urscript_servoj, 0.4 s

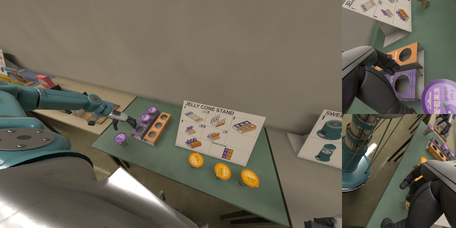R joints 27 77 -31 118 102 -76 -66, 320 -323 234, 2 -14 -99, -12 98 -14, 42, tips 15 8 118, 15 86 118, 6 44 74. L joints 52 93 -90 89 147 -36 -93, 319 504 133, 0 1 -100, -68 73 0, 92, tips 15 7 124, 21 -100 125, 4 -100 125. Torso joints 401. Base. Head 33 45. Camera 108 44 680, 59 38 -71, 54 -84 0
servoj([0.4638, 1.3430, -0.5471, 2.0604, 1.7827, -1.3252, -1.1575]) # right
rq_move(144) # right
set_thumb([0.015, 0.008, 0.118]) # right
set_index([0.015, 0.086, 0.118]) # right
set_middle([0.006, 0.044, 0.074]) # right
servoj([0.9055, 1.6217, -1.5681, 1.5552, 2.5578, -0.6316, -1.6285]) # left
rq_move(11) # left
set_thumb([0.015, 0.007, 0.124]) # left
set_index([0.021, -0.100, 0.125]) # left
set_middle([0.004, -0.100, 0.125]) # left
set_torso([0.401])
set_base([0.000, 0.000, 0.0000])
set_head([0.5679, 0.7892])

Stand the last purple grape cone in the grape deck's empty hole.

servoj([0.4700, 1.3507, -0.5405, 2.0685, 1.7918, -1.3300, -1.1514]) # right
set_middle([0.006, 0.044, 0.075]) # right
servoj([0.9158, 1.7401, -1.6818, 1.6533, 2.6907, -0.6017, -1.8030]) # left
set_index([0.021, -0.101, 0.125]) # left
set_torso([0.396])
